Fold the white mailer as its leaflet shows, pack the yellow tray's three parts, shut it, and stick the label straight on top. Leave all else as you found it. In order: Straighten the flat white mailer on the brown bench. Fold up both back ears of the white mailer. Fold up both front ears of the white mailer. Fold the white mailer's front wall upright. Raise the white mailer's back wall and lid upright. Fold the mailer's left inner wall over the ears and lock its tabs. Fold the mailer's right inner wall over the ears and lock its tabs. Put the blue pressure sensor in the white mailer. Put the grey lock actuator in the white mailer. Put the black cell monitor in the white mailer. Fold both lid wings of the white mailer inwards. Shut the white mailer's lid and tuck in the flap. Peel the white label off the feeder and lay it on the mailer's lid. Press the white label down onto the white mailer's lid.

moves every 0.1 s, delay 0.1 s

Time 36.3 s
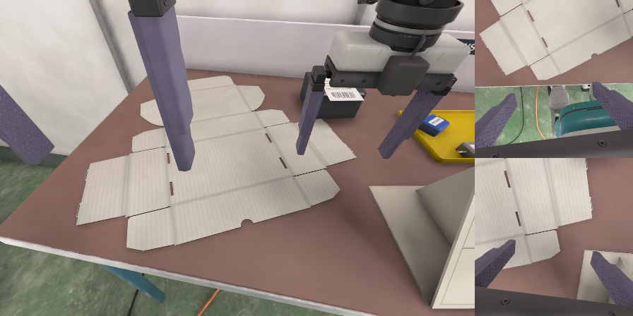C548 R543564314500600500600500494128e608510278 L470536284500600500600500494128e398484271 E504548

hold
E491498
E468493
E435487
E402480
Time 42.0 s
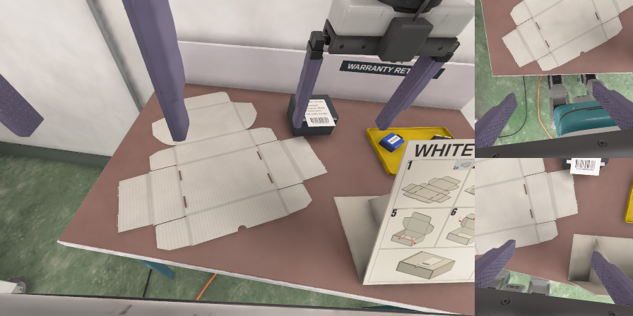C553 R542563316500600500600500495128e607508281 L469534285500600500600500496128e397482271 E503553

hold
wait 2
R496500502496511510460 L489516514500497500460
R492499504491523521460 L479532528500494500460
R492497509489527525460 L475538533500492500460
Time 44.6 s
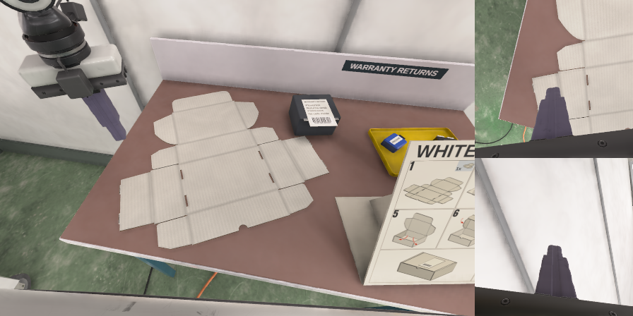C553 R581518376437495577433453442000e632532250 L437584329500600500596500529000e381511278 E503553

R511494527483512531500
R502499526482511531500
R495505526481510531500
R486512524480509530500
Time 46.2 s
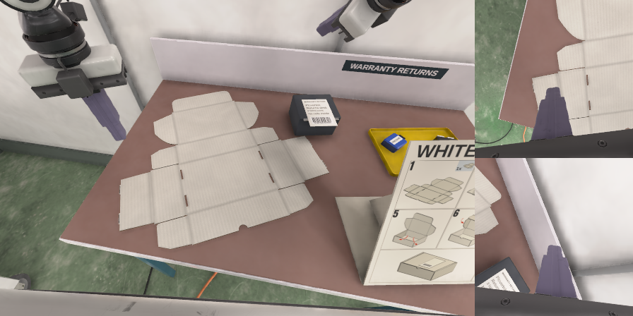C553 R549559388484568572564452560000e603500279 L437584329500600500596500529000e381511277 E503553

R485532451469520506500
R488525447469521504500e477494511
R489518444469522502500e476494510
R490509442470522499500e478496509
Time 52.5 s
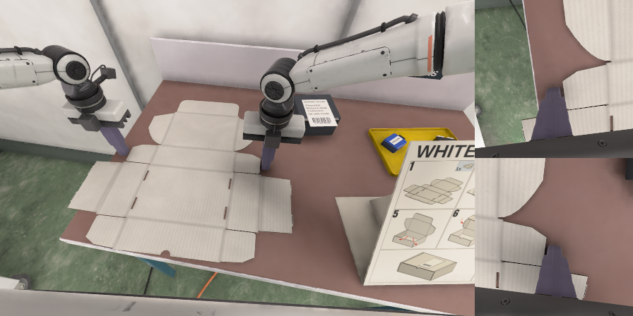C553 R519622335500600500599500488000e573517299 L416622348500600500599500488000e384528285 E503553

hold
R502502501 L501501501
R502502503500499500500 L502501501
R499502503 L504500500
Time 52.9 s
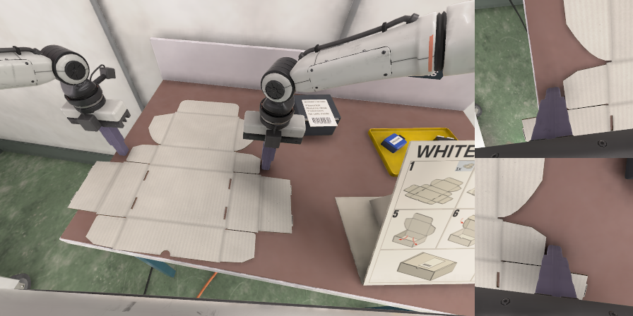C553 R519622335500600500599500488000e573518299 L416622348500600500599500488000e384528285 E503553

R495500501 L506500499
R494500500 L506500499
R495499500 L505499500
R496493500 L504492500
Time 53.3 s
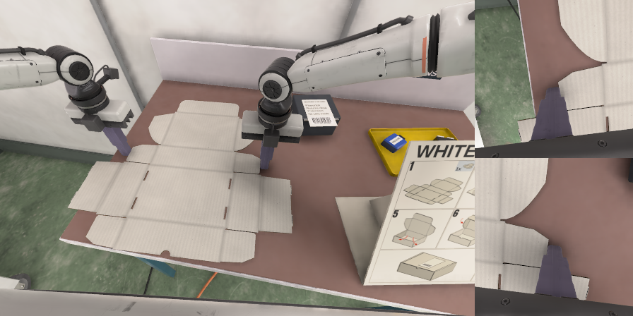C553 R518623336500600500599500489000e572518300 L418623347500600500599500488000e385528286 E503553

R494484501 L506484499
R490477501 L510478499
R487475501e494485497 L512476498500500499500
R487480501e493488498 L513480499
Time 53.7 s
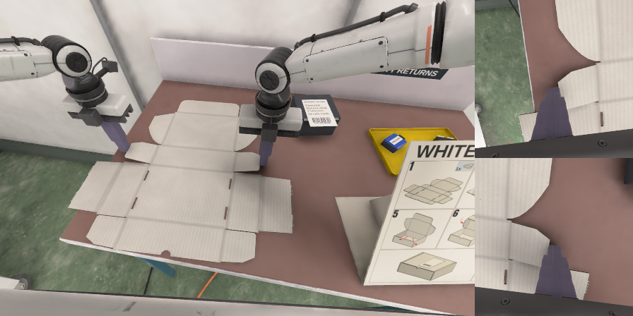C553 R517617336501600500599499489000e572516299 L420617347499600500599501489000e385525286 E503553

R490489501 L509490499
R501505500 L497505500
R512518499 L487518502e497506498
R513525499 L486525502e499507500
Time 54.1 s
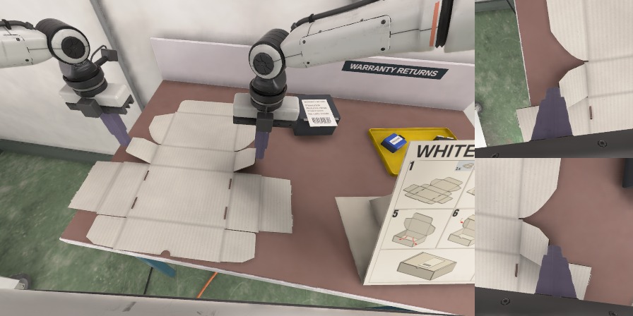C553 R514612337501600500599499489000e570513299 L422612347499600500599501488000e385524285 E503553

R508522499 L492522501
R498506500 L502506499
R490488501 L511489498
R484478501 L516478499
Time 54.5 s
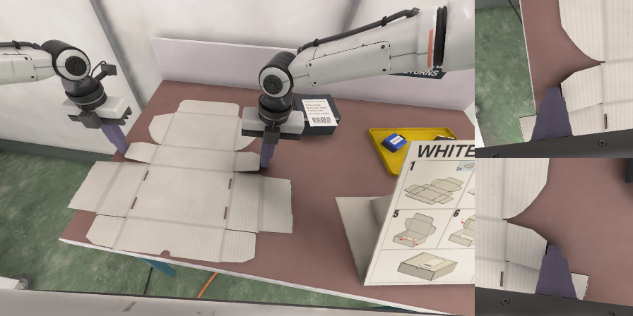C553 R517620336500600500599500489000e572516299 L419620347500600500599500488000e385526285 E503553

R479476502 L521477498
R473480503 L527480497
R470486503e477496501 L530486497
R467494503500500502500e477500501 L532493497499500497500
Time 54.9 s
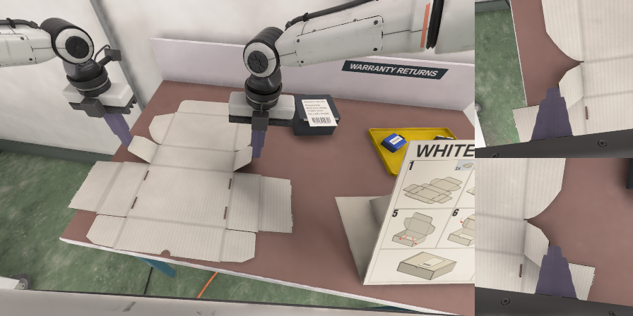C553 R510610337501600500599499489000e567513299 L426610347499600500599501489000e386522287 E503553

R468497504501500505500e483504502 L531497497499500495500
R470505503502500510500 L531505496499500490500
R472513503502500514500 L529514496499500486500
R476520503501500515500 L523521497498500485500
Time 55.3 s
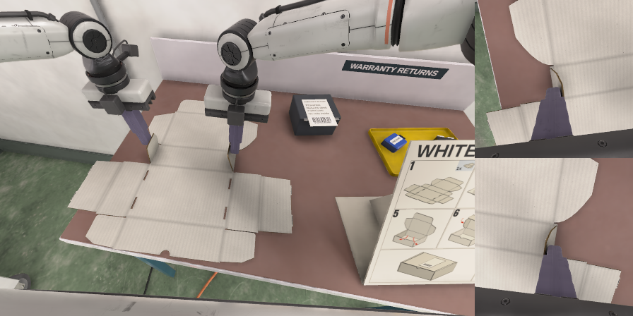C553 R496609339493600501599507489000e560515300 L440609345507600499599492488000e389522289 E503553

R481524503501500513500 L519524498498500487500e497515499
R487524502501500509500 L513524499499500491500
R492521501501500505500 L508520499500500495500
R496512501 L504512500
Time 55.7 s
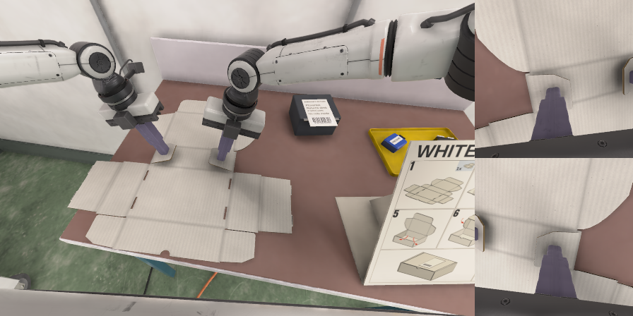C553 R487619339474597503596526489000e564524301 L449618344526597497596474489000e388529289 E503553

R498505500
hold
hold
R506488499499500495500e497486498 L494487501500500505500
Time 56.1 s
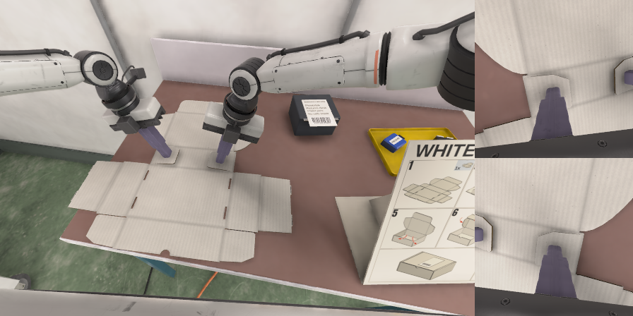C553 R487621340473596503596527489000e564526302 L449620344527596497596473489000e388531290 E503553

R516471498499500490500e495471496 L485471502501500510500
R525467497499500486500 L476468503502500514500
R531475495498500484500 L469475502502500516500
R539487494498500487500 L460486503501500513500
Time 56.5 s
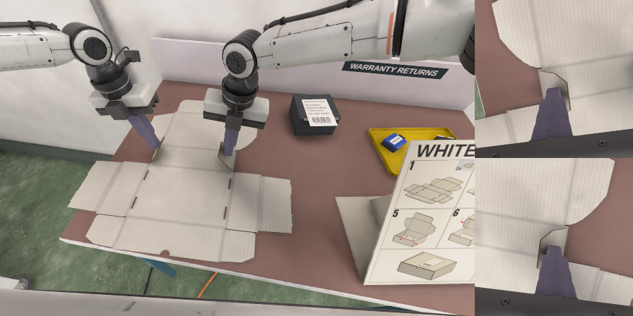C553 R495610339489599502599511489000e562517301 L442610345511599499599489488000e389524289 E503553

R546495490499500492500e523484494 L452495502500500508500e488494488
R548499483499500496500e535483491 L449499495500500504500e480498480
R546502476e540486489 L450502487e474503473
R541506468e539488487 L453506478e472506468
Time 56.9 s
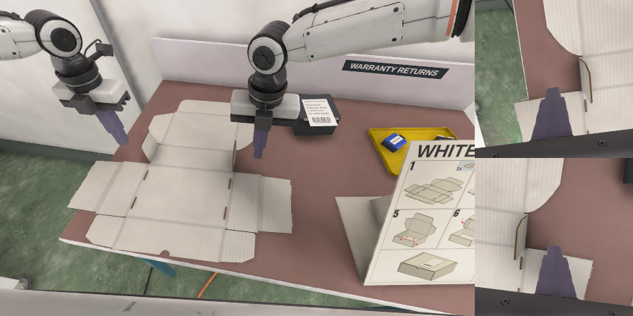C553 R515608333500600500599500489000e571509297 L421607344500600500599500488000e383521283 E503553

R536508462e536490485 L456509472
R532510458e537500486 L459510468
R529512458e536507487 L462512466
R524517464e531515490 L469517471
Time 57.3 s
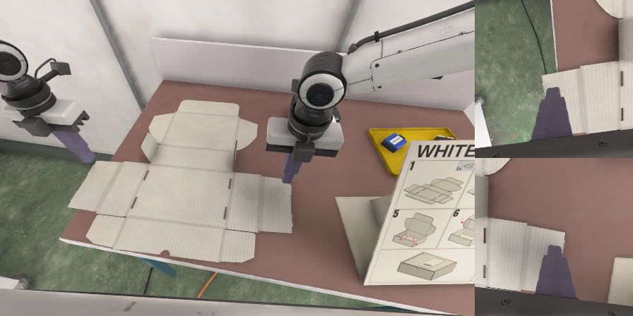C553 R530612316500600501599501489000e589506291 L401611331501600500599500488000e371524267 E503553

R518523473e524525495 L476523478
R510522486e515526499 L487522488e494512490
R503516496e503518503 L497516497
R499511500 L501510500
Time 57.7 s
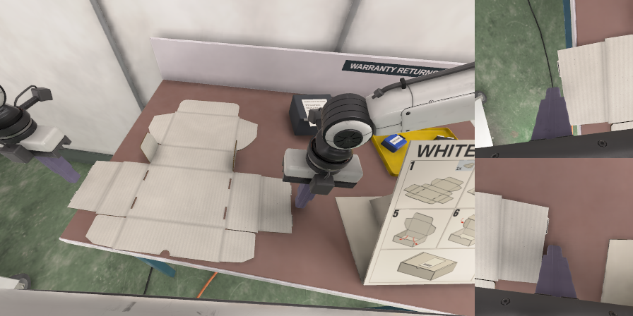C553 R537620306500600500599500489000e600514288 L393620323500600500599500488000e366529256 E503553

R498506500 L501506500
R497503500 L503503500
R495501501 L505501500
R494500501 L506500500
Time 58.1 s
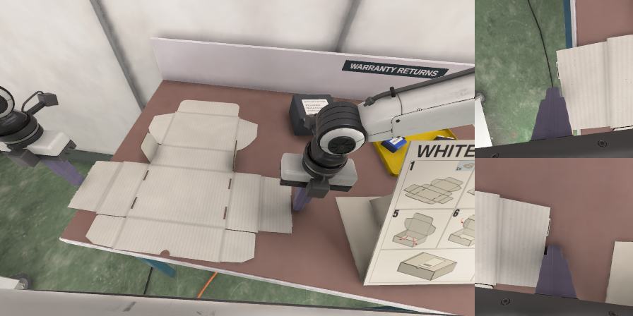C553 R536623306500600500599500489000e599517289 L394623323500600500599500488000e366530258 E503553

R494499500 L505498499
R496493500 L504492499
R495485501 L506486499
R491478502 L510479499
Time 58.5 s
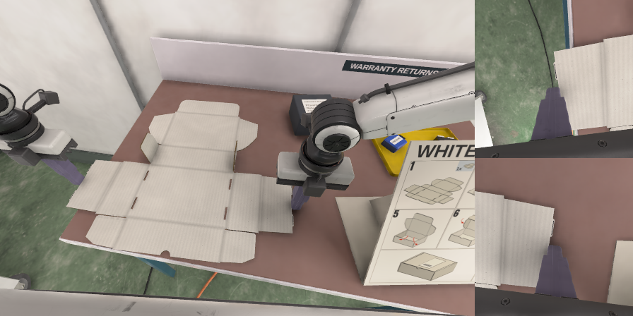C553 R535621306501600500599499488000e597517290 L395620322499600500599501489000e366530258 E503553

R486475502 L514475499
R481475502 L519476498
R479479503 L520480498
R487490502 L512491499
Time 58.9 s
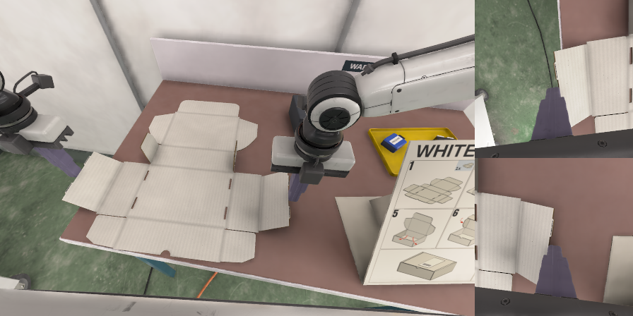C553 R530610307502600500599498488000e596512290 L400610322499600500599501489000e366528257 E503553

R500503500 L500503500
R511514499e509504496 L490514502
R516519496 L483519500
R514515483 L481516487
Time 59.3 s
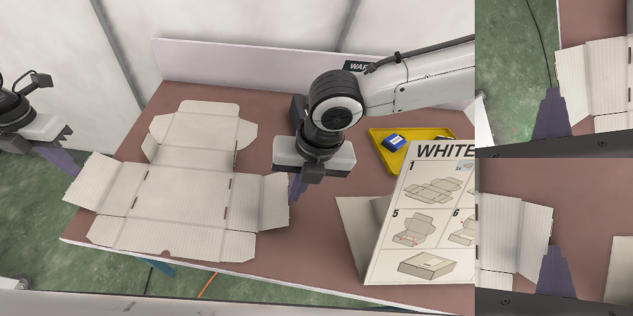C553 R532612307501600500599499489000e596511289 L398612322500600500599500488000e366528257 E503553

R511509468 L481510471
R504503455 L487503457
R494500451e496495501 L495500451
R480501460 L510501456
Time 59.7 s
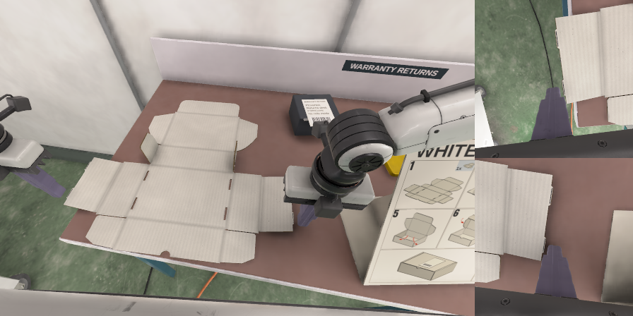C553 R535616291500600500599500489000e601513286 L392615308500600500599500488000e362533243 E503553

R466503473 L526504466
R455506487 L540506477
R453506496 L545506485
R469504499 L530504492
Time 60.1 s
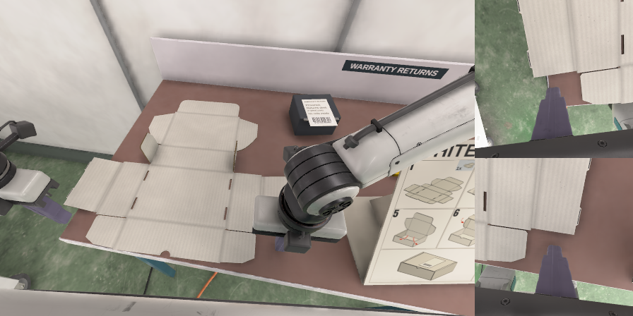C553 R519617281500600500599500489000e586513295 L405617294500600500599500488000e361536233 E503553

hold
L502500500
hold
R500500501
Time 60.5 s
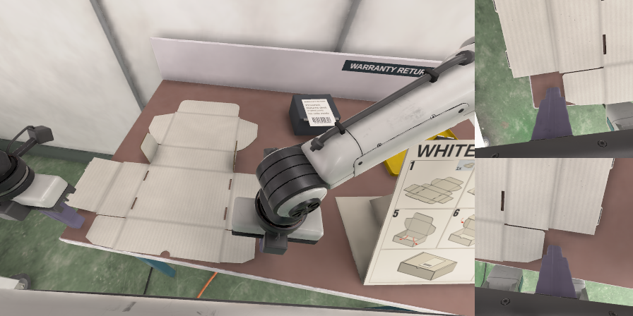C553 R514618281500600500599500489000e578515298 L410618293500600500599500488000e361535238 E503553

hold
R500500501
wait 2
R500500501
hold
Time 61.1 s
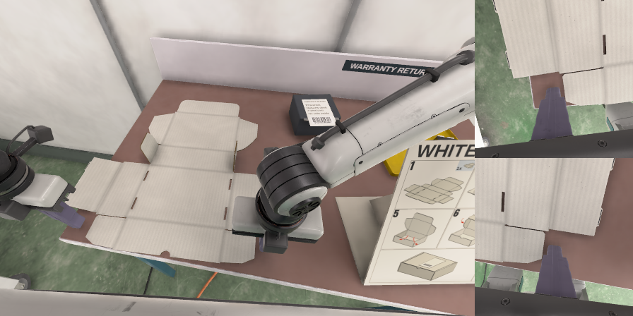C553 R514618281500600500599500489000e578515298 L410618293500600500599500488000e361535238 E503553

hold
R500507499e494501501 L501507499
R500513499 L502513499
R499512499 L501512499
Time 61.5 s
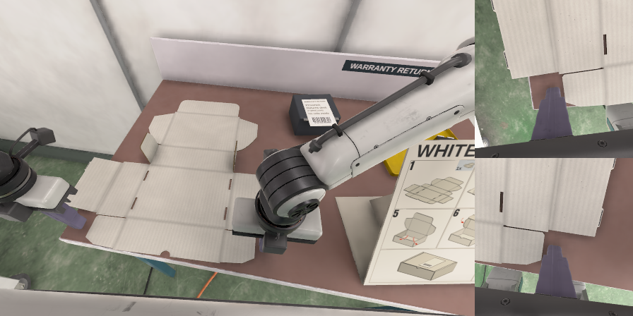C553 R514621281500600500599500489000e577516298 L410620293500600500599500488000e362535239 E503553

R498507500 L501507500
R497503500 L503503499
R495501500 L505501499
R494500500 L506500499
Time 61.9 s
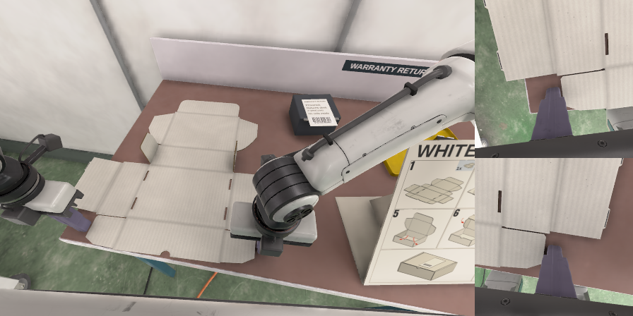C553 R513623281500600500599500489000e576518299 L411622293500600500599500488000e362535240 E503553

R494498501 L505499500
R496492501 L504492500
R495484501 L505484499
R491478501 L509478499
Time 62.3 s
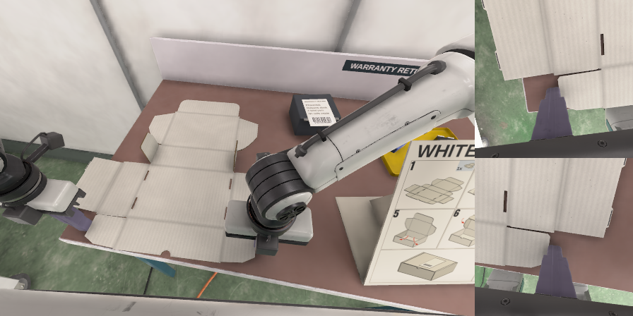C553 R511619281501600500599499489000e574516299 L413619293499600500599501489000e362534241 E503553

R487475502 L513476498
R487480502 L513480498
R491489502 L509490499
R502505500 L498505500
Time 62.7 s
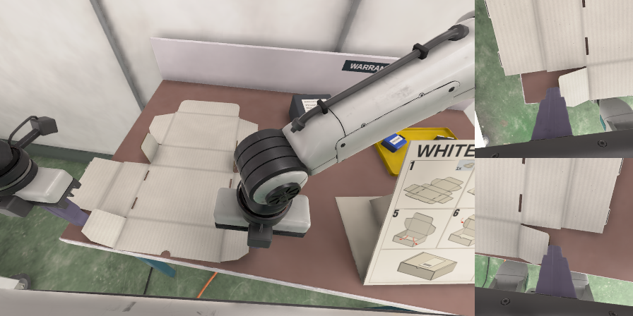C553 R508611281501600500599499489000e573512298 L416611292499600500599501489000e362534242 E503553

R512518499 L488518501
R512524499e505509501 L487525501
R508522499e501509502 L492523501
R498505500 L501506500
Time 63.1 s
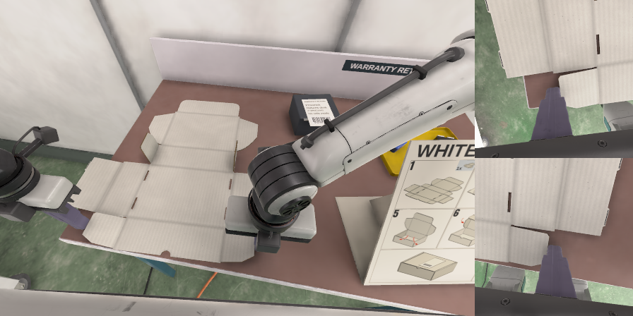C553 R512619281500600500599500489000e575515298 L412619293500600500599500488000e362534240 E503553

R490488501 L510488499
R484479502 L516478499
R479477503 L521477498
R473480504 L527481497
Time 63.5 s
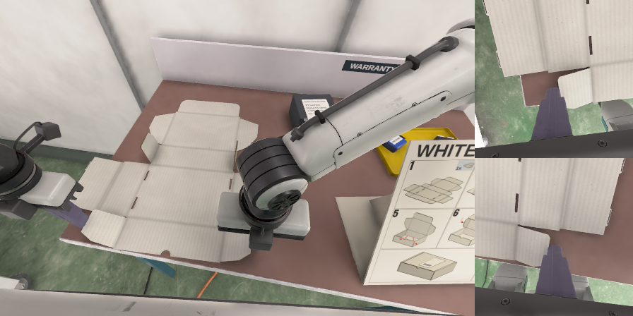C553 R508614282501600500599499488000e573513298 L416613292499600500599501488000e362534242 E503553

R470485504 L530486496
R468493504500500503500 L531493496500500497500e507491522
R468498504501500505500 L531497497500500495500
R469505503501500510500 L531505497499500491500
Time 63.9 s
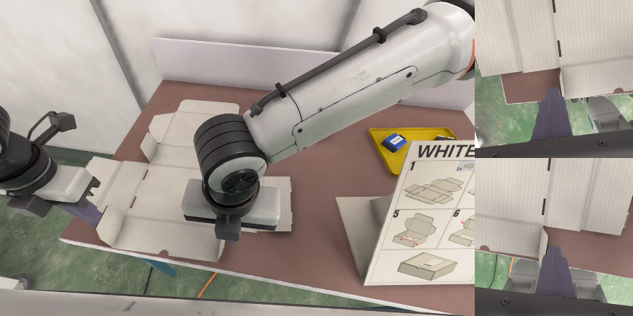C553 R495608283498600500599502488000e565511299 L429608291502600500599498488000e364531251 E503553

R472513503502500514500 L529513496498500486500
R477520503502500515500 L524520497498500485500
R480524502501500514500e505519503 L519524498499500486500
R487524502501500509500e502518503 L513523498499500491500
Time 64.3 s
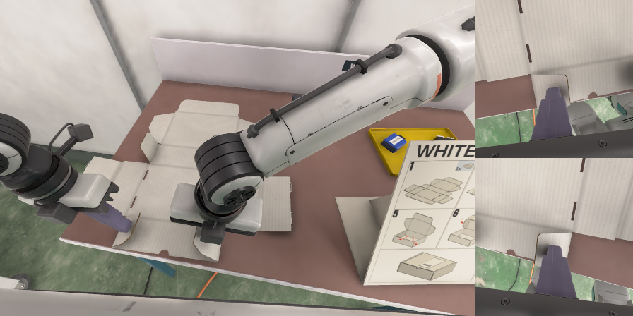C553 R483615284479598502597521489000e564518300 L441615289520598497597479488000e364532253 E503553

R492520501501500505500e498516502 L508520499499500495500
R496512500e500509502 L504512500500500498500
hold
hold
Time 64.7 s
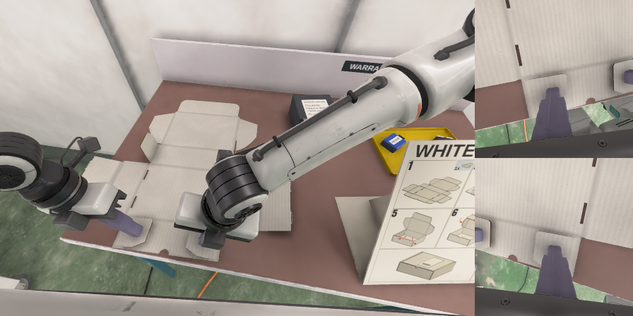C553 R480621285473596504595528489000e564524302 L443621289527596497596473489000e364534253 E503553

hold
hold
hold
R504488501499500496500 L493490502500500503500
R510473500498501491500 L485475505501501508500
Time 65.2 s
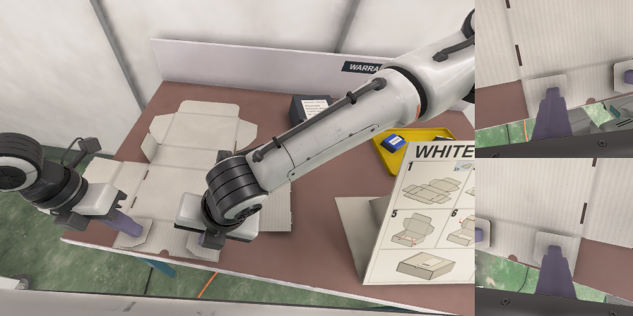C553 R481621285473596503596527489000e564524302 L443620289526596497596474489000e364534253 E503553

R517470498498501487500 L479471505502501511500
R524476496498500486500 L476477503502500513500
R530484496498500487500 L471484503501500514500
R535491496499500489500 L469487505501500512500
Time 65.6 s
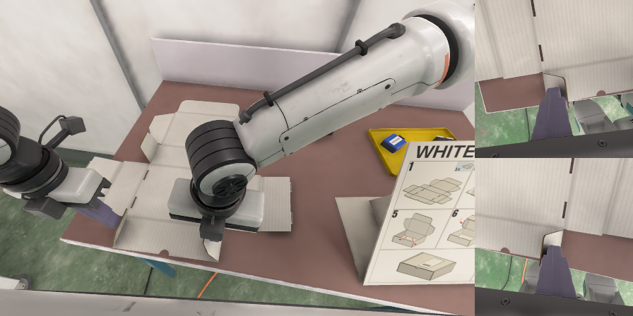C553 R489609284492600501599508487000e562514300 L433609291509600499599491487000e364532252 E503553

R540497495499500493500e521488494 L477482511501500507500
R540500495500498498540 L488476515500502502540
R525501497500485500540 L504483516501513500540e504489511
R507501499500472499540 L516494514502525498540e506488517
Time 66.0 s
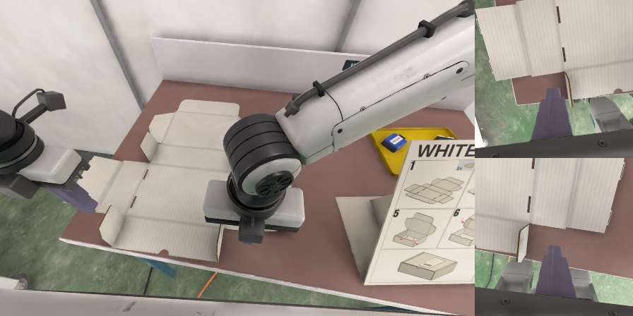C553 R506607282499600500600501492000e572509297 L425600296501600500599499484000e364530251 E503553

R499501500500467499540 L520500513502531497540e507493519
R498501500500466500540 L520501513502532497540
R499501500500466500540 L521500513503531497540
R499501500500466500540 L522500513503531497540
